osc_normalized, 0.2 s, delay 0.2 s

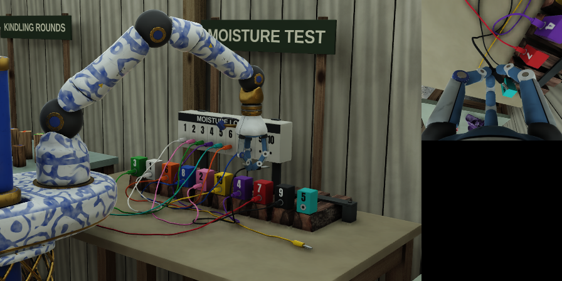R 490 -301 972, 1 -2 -100, 99 -13 1, 7, tips 0 -9 145, 15 9 146, -8 2 143. Base. Camera -921 -1345 1364, 75 64 -18, 65 -76 1

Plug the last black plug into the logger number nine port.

[0.126, 0.145, 0.031, -0.006, 0.003, 0.210, 1.00, 0.000, 0.000, 0.000, 0.000, 0.000, 0.000, 0.000, 0.000, 0.000, 0.000, 0.000, 0.000]
